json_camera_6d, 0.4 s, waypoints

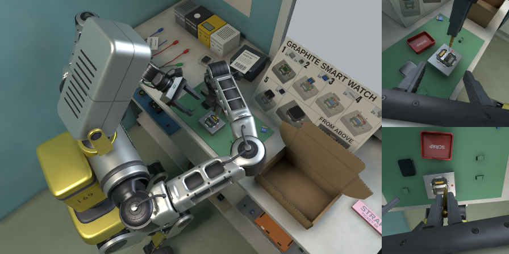R 94 -63 1063, 5 50 87, 73 57 -37, 8. L 9 -83 1105, 76 54 35, -37 81 -44, 70. Base. Camera 1017, -5 -50 -86
{"right": {"position": [0.094, -0.063, 1.063], "rotation": [0.679, -0.654, 0.335, 0.733, 0.570, -0.372], "gripper": 0.008}, "left": {"position": [0.009, -0.083, 1.105], "rotation": [0.529, -0.206, -0.823, -0.375, 0.814, -0.444], "gripper": 0.070}, "base": [0.000, 0.000, 0.000]}

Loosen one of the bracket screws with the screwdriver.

{"right": {"position": [0.093, -0.065, 1.062], "rotation": [0.176, -0.855, 0.487, 0.983, 0.127, -0.131], "gripper": 0.000}, "left": {"position": [0.010, -0.083, 1.105], "rotation": [0.529, -0.206, -0.823, -0.375, 0.814, -0.444], "gripper": 0.070}, "base": [0.000, 0.000, 0.000]}
